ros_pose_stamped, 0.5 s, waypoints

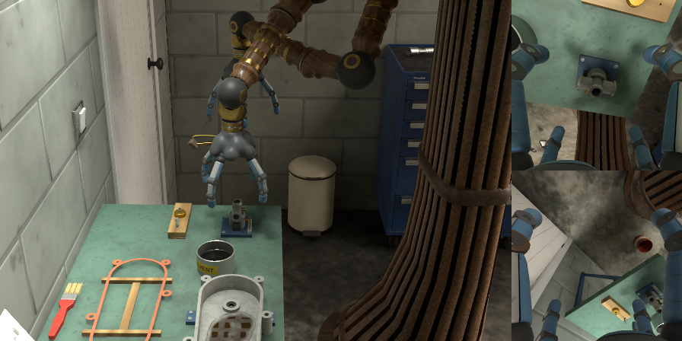R 549 -232 228, 0 0 -100, 0 100 0, 195, tips 0 -110 179, 109 0 179, 0 109 179, -109 0 179. L 584 134 136, 0 0 -100, 80 -60 0, 176, tips 0 97 179, 99 0 179, 0 -98 179, -99 0 179. Camera 579 1753 995, -3 -89 -45, -100 4 0
right_pose: {position: {x: 0.5486, y: -0.2323, z: 0.2276}, orientation: {x: 0.000, y: -1.000, z: 0.000, w: 0.001}}
right_gripper: {position: 0.1954}
right_thumb: {thumb_x: 0.0000, thumb_y: -0.1096, thumb_z: 0.1789}
right_index: {index_x: 0.1094, index_y: 0.0000, index_z: 0.1790}
right_middle: {middle_x: 0.0000, middle_y: 0.1094, middle_z: 0.1790}
right_ring: {ring_x: -0.1094, ring_y: 0.0000, ring_z: 0.1790}
left_pose: {position: {x: 0.5835, y: 0.1342, z: 0.1359}, orientation: {x: -0.893, y: -0.449, z: -0.001, w: 0.000}}
left_gripper: {position: 0.1759}
left_thumb: {thumb_x: 0.0000, thumb_y: 0.0973, thumb_z: 0.1789}
left_index: {index_x: 0.0987, index_y: 0.0000, index_z: 0.1788}
left_middle: {middle_x: -0.0001, middle_y: -0.0982, middle_z: 0.1789}
left_ring: {ring_x: -0.0987, ring_y: -0.0002, ring_z: 0.1788}

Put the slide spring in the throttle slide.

right_pose: {position: {x: 0.5494, y: -0.2320, z: 0.2272}, orientation: {x: 0.000, y: -1.000, z: 0.000, w: 0.001}}
left_pose: {position: {x: 0.6811, y: 0.1500, z: 0.1338}, orientation: {x: -0.893, y: -0.450, z: -0.001, w: 0.001}}
left_gripper: {position: 0.1448}
left_thumb: {thumb_x: 0.0000, thumb_y: 0.0856, thumb_z: 0.1790}
left_index: {index_x: 0.0761, index_y: 0.0000, index_z: 0.1788}
left_middle: {middle_x: -0.0001, middle_y: -0.0755, middle_z: 0.1789}
left_ring: {ring_x: -0.0762, ring_y: -0.0002, ring_z: 0.1787}
